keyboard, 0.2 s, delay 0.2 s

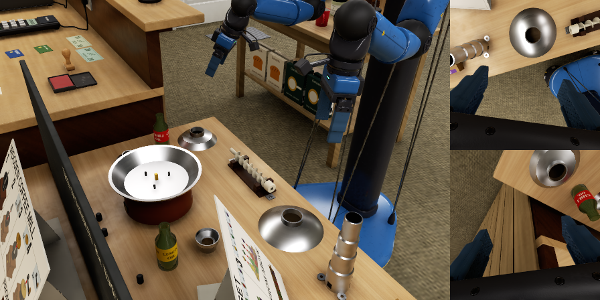R -26 529 1252, -38 92 13, -30 1 -96, 94. L 227 453 755, -8 100 -5, -3 5 100, 94. Base. Camera 769, 0 57 82, 100 -1 0

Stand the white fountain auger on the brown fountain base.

R> d1 s7 q15 j2
